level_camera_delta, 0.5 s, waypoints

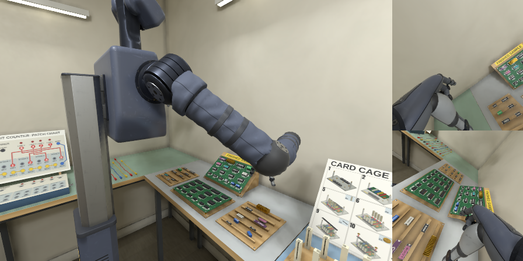R 298 362 754, -3 100 -4, -55 2 84, 72, tips 15 -12 123, 16 105 124, 7 43 75, -10 40 66, -21 39 60. L -134 40 1200, 0 100 0, -79 0 -61, 72, tips 15 12 123, 16 -105 124, 6 -43 74, -10 -40 66, -21 -39 60. Base. Camera 506, 0 18 98, 100 0 0

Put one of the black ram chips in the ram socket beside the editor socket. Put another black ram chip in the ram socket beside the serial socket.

R501558457505490497499t500500500i500500500m500500501r500500500l501499500 L500500500500500500499t500500500i500500500m500500501r500500500l500500500 B500500500
